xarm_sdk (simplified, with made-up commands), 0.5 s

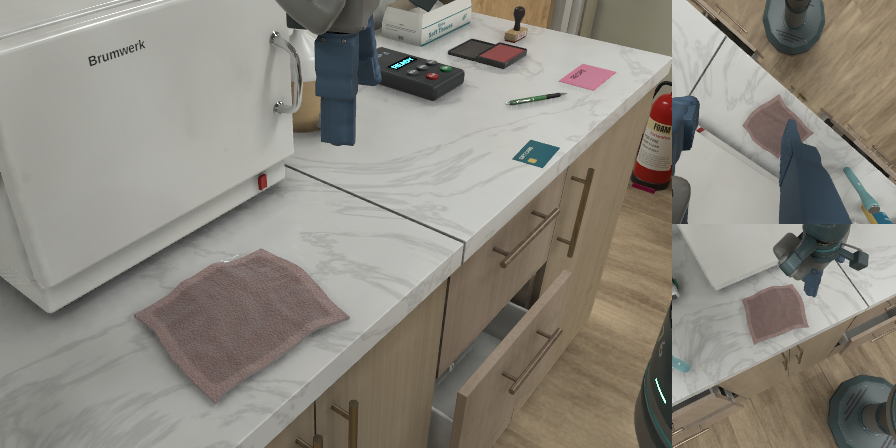R 542 73 262, 0 0 -100, 0 100 0, 90. Camera 391 641 557, 22 -79 -57, -96 -26 0
arm.set_servo_cartesian([541.7, 73.0, 262.3, -180.0, -0.1, -180.0])
arm.set_gripper_position(850)

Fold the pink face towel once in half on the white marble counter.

arm.set_servo_cartesian([552.2, 67.0, 243.7, -181.0, 0.1, -182.7])
arm.set_gripper_position(727)
